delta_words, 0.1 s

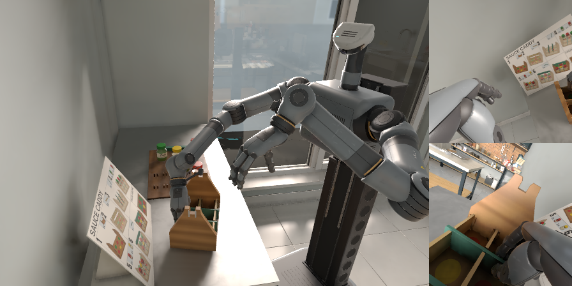R -87 758 840, 17 98 -10, -4 -9 -100, 1, tips 17 38 123, 24 55 124, 6 54 125, -14 43 56. L 113 413 647, 0 100 0, 90 0 43, 96, tips 17 13 122, 29 -106 123, 6 -107 125, -18 -107 121. Camera 811, 1 45 89, 100 -2 0

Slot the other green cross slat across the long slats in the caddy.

R down 1 tipaway 0 close 1t501500500i500499500m500499500r500500500 L right 0
